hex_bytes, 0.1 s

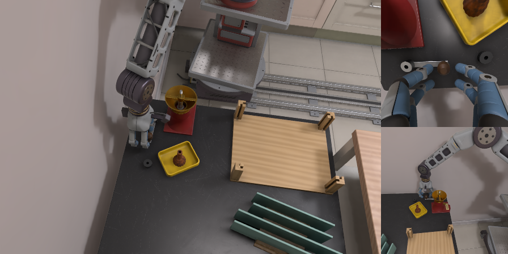R -105 895 515, 1 100 0, -15 0 -99, 43, tips 18 -29 147, 18 29 147, -18 29 147, -18 -29 147. Base. Camera 929, 5 85 52, 100 -6 0

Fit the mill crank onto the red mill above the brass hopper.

800800800800800800C098008298008007D28008007D280080082E800800800800
